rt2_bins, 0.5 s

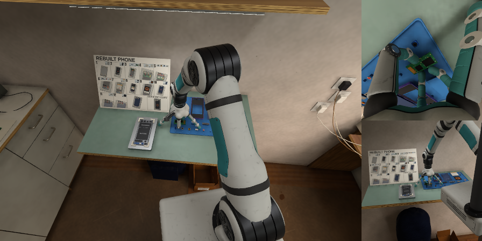R 613 75 11, 0 -1 -100, 97 -26 0, 30, tips 0 -23 132, 109 -35 132, 13 19 132, -13 19 133, -110 -36 132. Base. Camera 17 175 817, 60 -11 -80, -17 -99 0

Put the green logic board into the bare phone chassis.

0 128 128 133 128 128 128 210 128 128 128 128 128 128 128 128 128 128 128 128 128 128 128 128 128 128
